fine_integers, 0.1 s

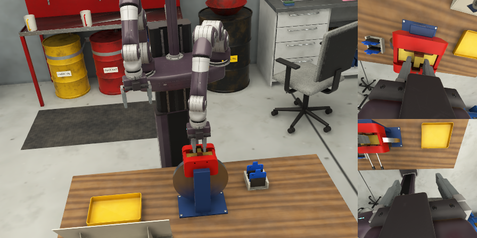R 331 -249 506, 0 0 -100, 0 -100 0, 94. L 473 -27 311, 0 0 -100, -17 -99 0, 32. Base. Camera 1743 -353 1311, -83 16 -54, 23 97 -6
33095,-24872,50566,-31406,1,20,9400,47304,-2710,31143,31282,-2643,54,3245,0,0,0

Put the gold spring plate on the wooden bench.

33105,-24872,50556,-31411,1,22,9400,47230,-2701,29583,31329,-2543,121,3245,-5,-2,-1
